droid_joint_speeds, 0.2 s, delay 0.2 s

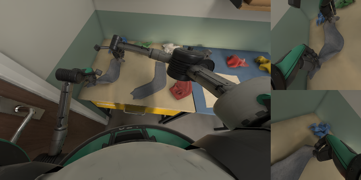R joints 71 3 -82 54 34 -60 62, 630 48 835, 1 0 -100, 100 2 1, 0, tips 16 43 122, 19 58 125, 4 57 125, -13 52 121, -27 55 110. L joints 1 14 -8 123 4 -81 18, 447 199 844, 0 -1 -100, -100 -6 0, 0, tips 16 -44 122, 21 -57 125, 3 -56 124, -13 -51 122, -28 -53 109. Torso joints 285. Base. Head -8 57. Camera 103 -9 1320, 46 -7 -88, -13 -99 1

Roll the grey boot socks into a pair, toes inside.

[0.00, 0.01, 0.00, 0.02, 0.00, -0.01, 0.00, 1.00, 0.000, 0.000, 0.000, 0.000, 0.000, 0.000, 0.000, 0.000, 0.000, 0.000, 0.000, 0.000, 0.000, 0.000, 0.000, 0.00, 0.00, 0.00, 0.00, 0.00, 0.00, 0.00, 1.00, 0.000, 0.000, 0.000, 0.000, 0.000, 0.000, 0.000, 0.000, 0.000, 0.000, 0.000, 0.000, 0.000, 0.000, 0.000, 0.000, 0.000, 0.000, 0.00, 0.00, 0.00]
